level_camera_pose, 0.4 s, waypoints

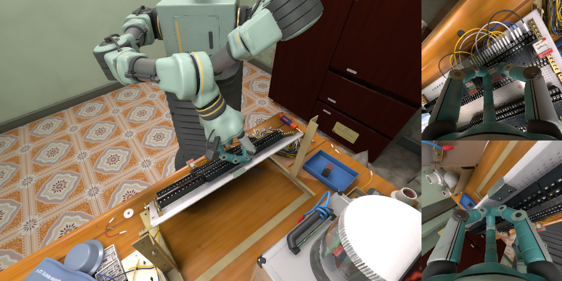R 55 410 316, 44 89 -13, -62 41 67, 0, tips 0 -9 145, 5 2 145, -8 2 145. L 9 528 462, 28 90 -33, 86 -7 51, 14, tips 0 21 145, 9 -11 143, -1 -11 140. Camera 631, -5 74 67, 100 7 0
R514603329544589487438541567000t500500500i500500500m500500500 L502632366528590467586493551014t500500500i500500500m500500500

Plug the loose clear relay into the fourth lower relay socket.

R514602329544589488438540567000t500502499i498505500m504505500 L502631366527590467586493551022t500504500i506499501m494499500
